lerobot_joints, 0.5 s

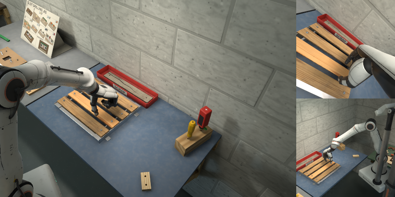R joints -40 19 113 -34 28 38, 516 359 954, -15 -5 -99, 95 29 -15, 36, tips 22 27 177, 21 106 178, 9 62 105, -14 57 94, -30 55 85. Torso joints 568. Base. Camera 251 -463 1875, 39 59 -71, 84 -54 2
{"j1.pos": -39.8, "j2.pos": 19.4, "j3.pos": 112.7, "j4.pos": -34.2, "j5.pos": 27.9, "j6.pos": 38.4, "grip.pos": 26, "thumb_x.pos": 21.8, "thumb_y.pos": 26.9, "thumb_z.pos": 176.8, "index_x.pos": 21.3, "index_y.pos": 105.9, "index_z.pos": 177.9, "middle_x.pos": 9.2, "middle_y.pos": 61.7, "middle_z.pos": 105.2, "ring_x.pos": -14.0, "ring_y.pos": 57.1, "ring_z.pos": 93.6, "little_x.pos": -30.3, "little_y.pos": 55.4, "little_z.pos": 84.9, "t1.pos": 568.0, "forward.pos": 0.0, "left.pos": 0.0, "turn_left.pos": 0.0}

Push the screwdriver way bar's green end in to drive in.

{"j1.pos": -39.8, "j2.pos": 19.4, "j3.pos": 112.6, "j4.pos": -34.1, "j5.pos": 27.9, "j6.pos": 38.3, "grip.pos": 32, "thumb_x.pos": 84.6, "thumb_y.pos": 142.8, "thumb_z.pos": 108.5, "index_x.pos": 36.6, "index_y.pos": 201.1, "index_z.pos": 140.5, "middle_x.pos": 6.5, "middle_y.pos": 209.4, "middle_z.pos": 152.7, "ring_x.pos": -24.7, "ring_y.pos": 193.2, "ring_z.pos": 150.2, "little_x.pos": -56.1, "little_y.pos": 158.3, "little_z.pos": 133.6, "t1.pos": 568.1, "forward.pos": 0.0, "left.pos": 0.0, "turn_left.pos": 0.0}
